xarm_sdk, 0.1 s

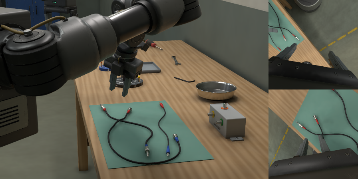R 578 -25 104, 14 33 -93, 19 -94 -30, 36. L 572 221 257, 0 0 -100, 0 100 0, 110. Camera -447 -901 510, 75 60 -29, 62 -78 0
right.set_servo_cartesian([577.7, -25.3, 104.4, -162.3, -11.3, 7.9])
right.set_gripper_position(278)
left.set_servo_cartesian([571.8, 221.1, 257.1, -180.0, 0.0, 180.0])
left.set_gripper_position(850)

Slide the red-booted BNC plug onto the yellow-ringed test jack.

right.set_servo_cartesian([592.1, -26.1, 113.5, -172.0, -16.0, 17.7])
left.set_servo_cartesian([571.8, 220.7, 257.4, -180.0, 0.0, 180.0])
